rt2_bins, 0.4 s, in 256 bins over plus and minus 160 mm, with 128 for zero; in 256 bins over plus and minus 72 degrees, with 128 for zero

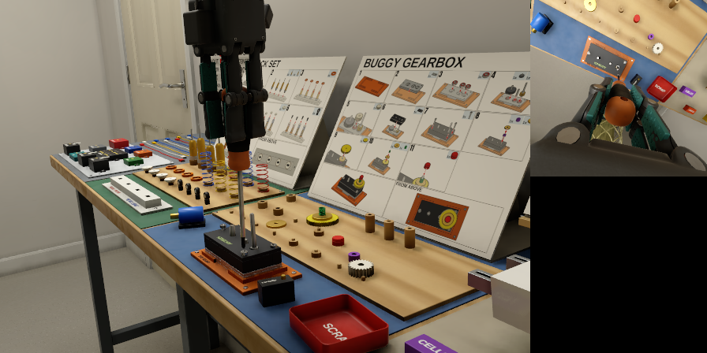R 672 -108 204, 0 0 -100, -18 -98 0, 30. Camera 213 -556 291, 73 64 -24, 65 -76 -6

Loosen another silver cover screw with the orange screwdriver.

0 128 129 128 128 128 49 207
